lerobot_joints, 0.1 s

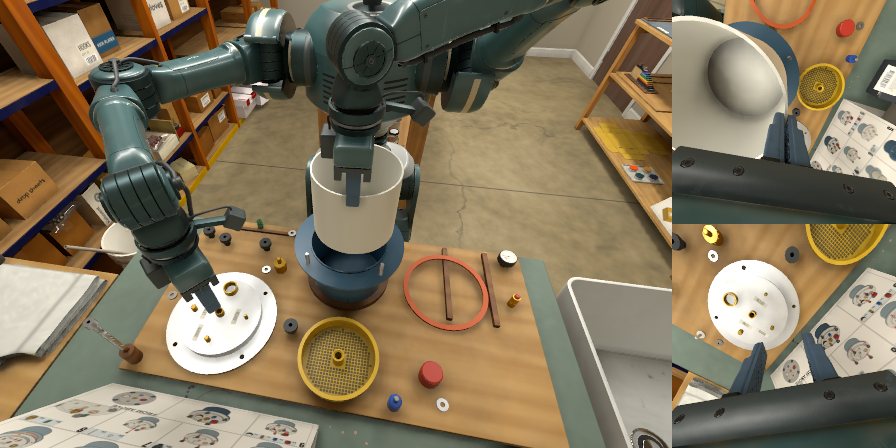R joints 96 34 -94 75 -84 91 -98, 556 -201 236, 0 1 -100, 65 76 1, 44. L joints 135 11 -119 94 -46 74 -22, 416 16 347, 2 0 -100, 100 6 2, 2. Torso joints 484. Base. Camera 774 51 676, -67 -12 -74, -16 99 -1
{"right_j1.pos": 96.4, "right_j2.pos": 33.8, "right_j3.pos": -94.2, "right_j4.pos": 75.0, "right_j5.pos": -84.3, "right_j6.pos": 90.5, "right_j7.pos": -98.3, "right_grip.pos": 40, "left_j1.pos": 135.4, "left_j2.pos": 11.5, "left_j3.pos": -119.0, "left_j4.pos": 94.1, "left_j5.pos": -46.1, "left_j6.pos": 74.2, "left_j7.pos": -21.9, "left_grip.pos": 2, "t1.pos": 484.4, "forward.pos": 0.0, "left.pos": 0.0, "turn_left.pos": 0.0}

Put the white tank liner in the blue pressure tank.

{"right_j1.pos": 96.5, "right_j2.pos": 33.8, "right_j3.pos": -94.2, "right_j4.pos": 75.1, "right_j5.pos": -84.3, "right_j6.pos": 90.5, "right_j7.pos": -98.2, "right_grip.pos": 40, "left_j1.pos": 134.0, "left_j2.pos": 10.4, "left_j3.pos": -122.0, "left_j4.pos": 96.1, "left_j5.pos": -46.6, "left_j6.pos": 69.6, "left_j7.pos": -16.9, "left_grip.pos": 0, "t1.pos": 484.3, "forward.pos": -0.3, "left.pos": 0.3, "turn_left.pos": 0.0}
